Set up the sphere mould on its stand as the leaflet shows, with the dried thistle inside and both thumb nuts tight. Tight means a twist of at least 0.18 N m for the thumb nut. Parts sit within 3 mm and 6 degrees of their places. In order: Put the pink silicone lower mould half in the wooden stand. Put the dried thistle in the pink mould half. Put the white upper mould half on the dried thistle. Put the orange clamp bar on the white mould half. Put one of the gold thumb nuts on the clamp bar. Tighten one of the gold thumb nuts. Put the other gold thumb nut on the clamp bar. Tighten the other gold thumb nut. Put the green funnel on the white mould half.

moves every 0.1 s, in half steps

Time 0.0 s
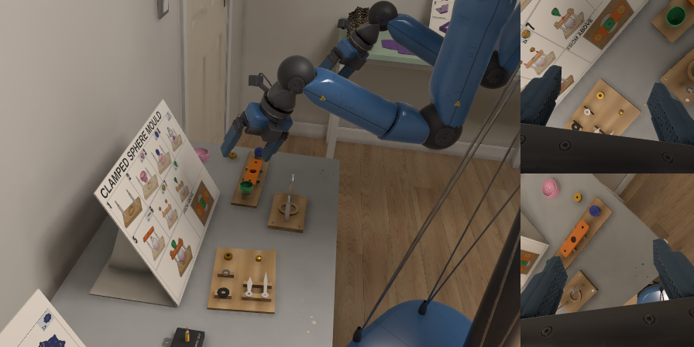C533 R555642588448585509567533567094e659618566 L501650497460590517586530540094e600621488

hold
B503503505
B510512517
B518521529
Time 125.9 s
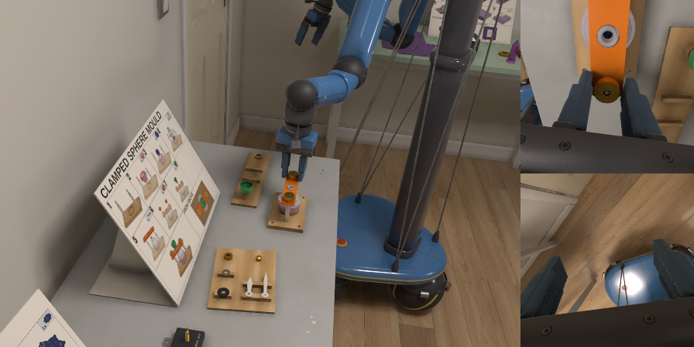C533 R556667744470595505570519569094e643649729 L533687534500600500405500532033e574640602

L502500500500454500500
L502500500500408500500
L500500500500392500500
L500500500500390500500
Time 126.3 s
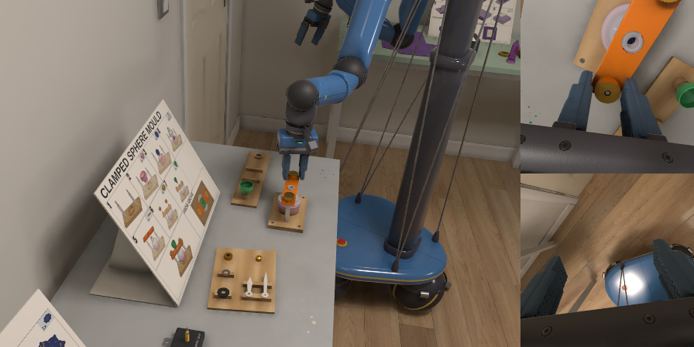C533 R556667744470595505570519569094e643649729 L534687534500600500403500478033e574640602

L500500500500390500500
L500498500500390500500
L500498500500390500500
L500500500500390500500
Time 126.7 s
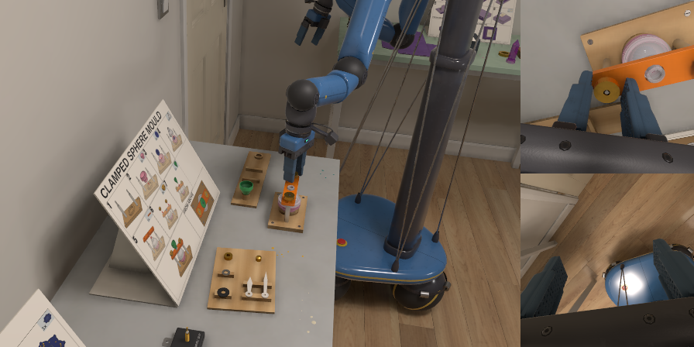C533 R556667744470595505570519569094e643649729 L534687534500600500451500413033e574640602

L500500500500390500500
L500500500500390500500
L500500500500390500500
L500500500500390500500
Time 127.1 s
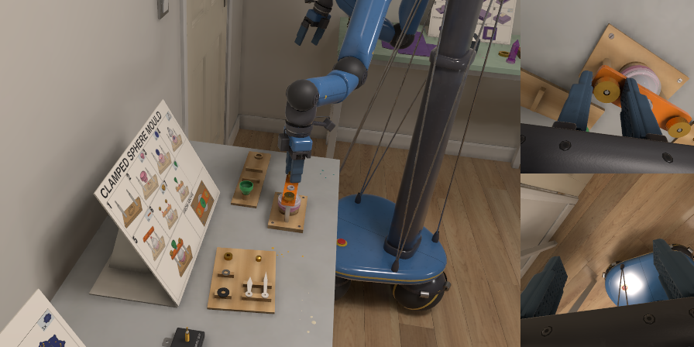C533 R556667744470595505570519569094e643649729 L534687534500600500532500405033e574640602

L500498500502390500500
L500498500502390500500
L500500500500390500500
L500500500500390500500
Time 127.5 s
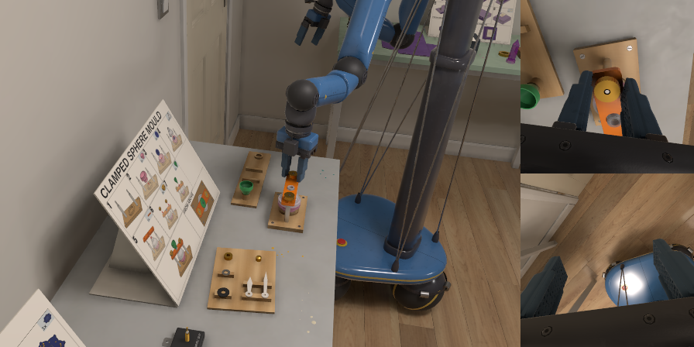C533 R556667744470595505570519569094e643649729 L534687534500600500592500460033e574640602

L500500500500390500500
L502498500500390500500
L502500500500390500500
L500500500500390500500
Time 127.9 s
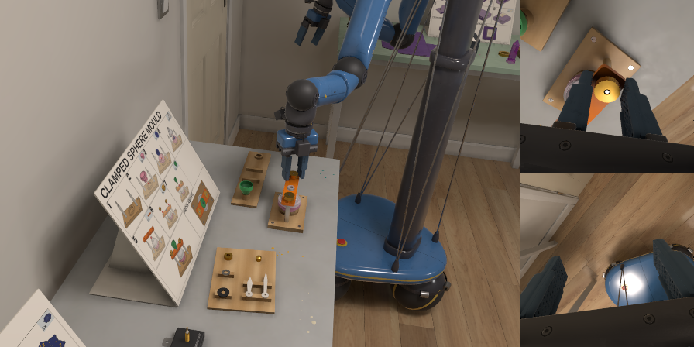C533 R556667744470595505570519569094e643649729 L534687534500600500591500541033e574640602

L500500500500390500500
L500498500500394500494
L500500500500422500500
L500500500500454500494
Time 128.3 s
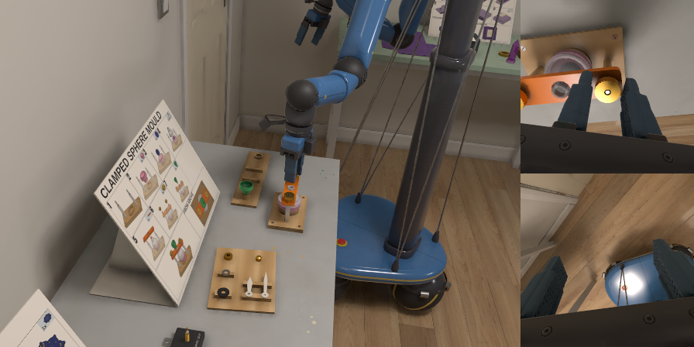C533 R556667744470595505570519569094e643649729 L534687534500600500540500592033e574640602

L500500500500478500500
L500498500
L500498500500498500494
hold
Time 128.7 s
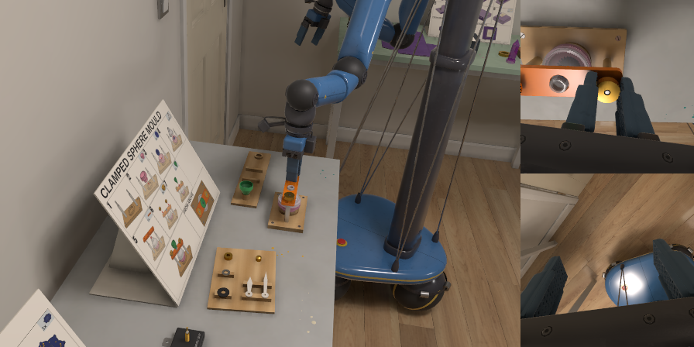C533 R556667744470595505570519569094e643649729 L534687534500600500530500595024e574640602

L500500500500502500494
hold
L500500500500500500494
hold
hold
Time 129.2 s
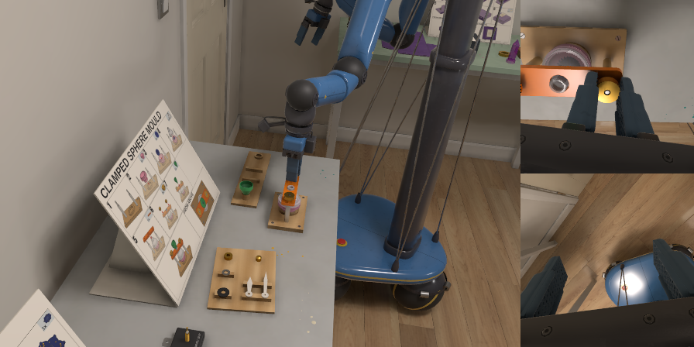C533 R556667744470595505570519569094e643649729 L534687534500600500530500595023e574640602

L500500500500546500500
L500500500500592500500
L500500500500608500500
L500500500500610500500
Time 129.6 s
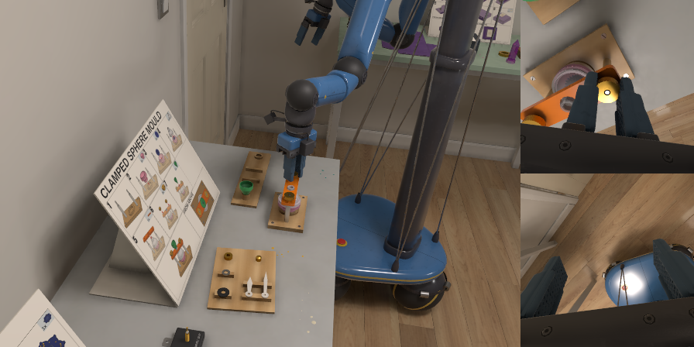C533 R556667744470595505570519569094e643649729 L534687534500600500582500557023e574640602

L500500500500612500500
L500500500500610500500
L500500500500610500500
L500500500500610500500
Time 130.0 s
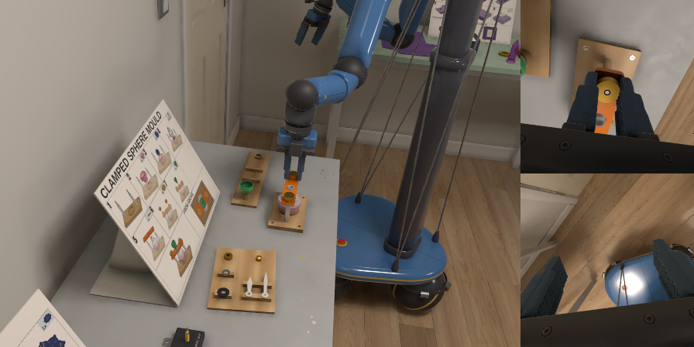C533 R556667744470595505570519569094e643649729 L534687534500600500599500488023e574640602

L500500500500610500500
L500500500500610500500
L500500500500610500500
L500500500500610500500
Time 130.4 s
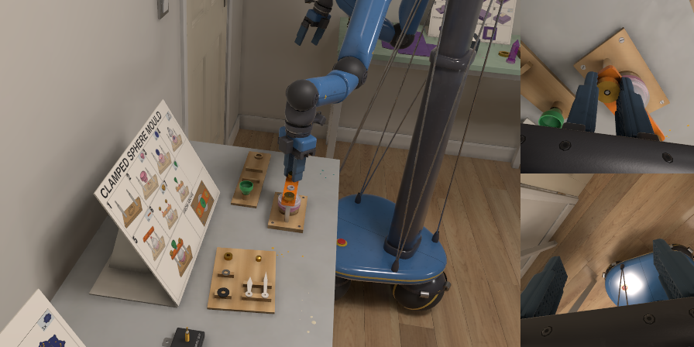C533 R556667744470595505570519569094e643649729 L534687534500600500549500413023e574640602

L500500500500610500500
L500500500500612500500
L500500500500612500500
L500500498500608500500
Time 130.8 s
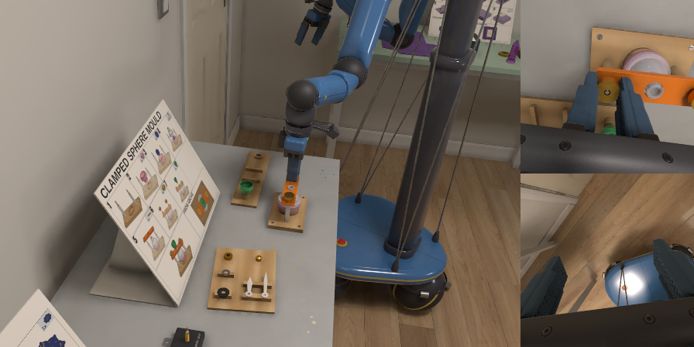C533 R556667744470595505570519569094e643649729 L534687534500600500468500405023e574640602

L500500498500588500500
L500500498500566500500
L500500500500538500500
L500500500500514500504
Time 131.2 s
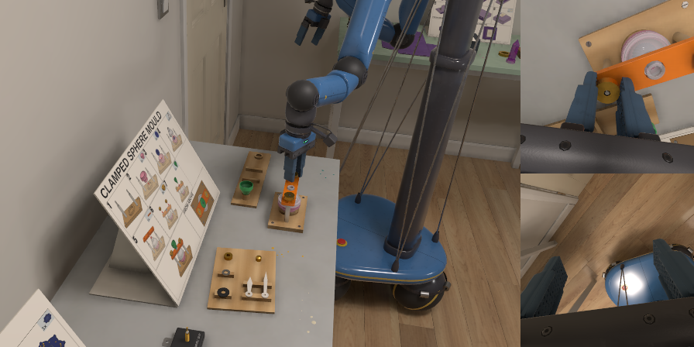C533 R556667744470595505570519569094e643649729 L534687534500600500435500424024e574640602

hold
hold
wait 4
L500500500500520500500
L500500500500536500500
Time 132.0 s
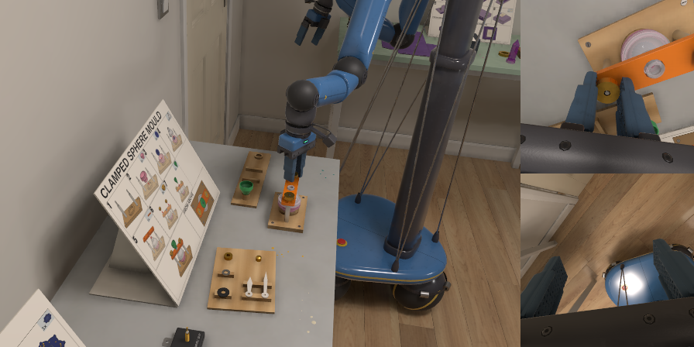C533 R556667744470595505570519569094e643649729 L534687534500600500430500429025e574640602

L500500500500528500500
hold
hold
L500500500500540500500
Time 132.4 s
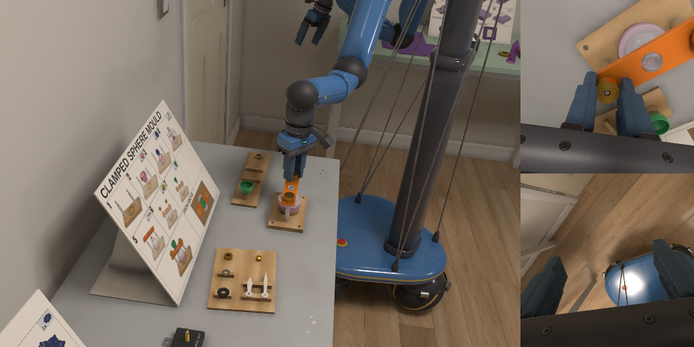C533 R556667744470595505570519569094e643649729 L534687534500600500422500438025e574640602

L500500500500572500500
L500500500500554500500
hold
L500500500500502500504
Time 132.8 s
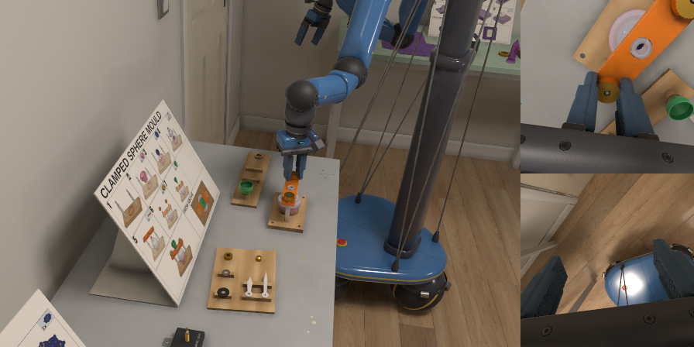C533 R556667744470595505570519569094e643649729 L534687534500600500405500468023e574640602

hold
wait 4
L500500500500540500500
L500500500500572500500
L500500500500554500500
